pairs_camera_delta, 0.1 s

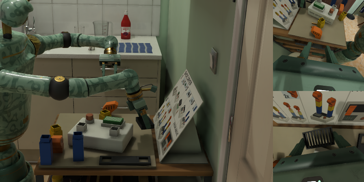R 35 129 1675, 31 86 41, 27 34 -90, 92. L -141 -82 2001, 0 86 -51, -100 -2 -2, 48. Base. Camera 794, 2 -94 -35

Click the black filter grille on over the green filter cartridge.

R: position x=-6 y=-20 z=-8 rotation rx=+0.7 ry=-8.5 rz=-2.9 grip=-10 | L: position x=+0 y=+0 z=+0 | base forward=+0 left=+0 turn_left=+0.0
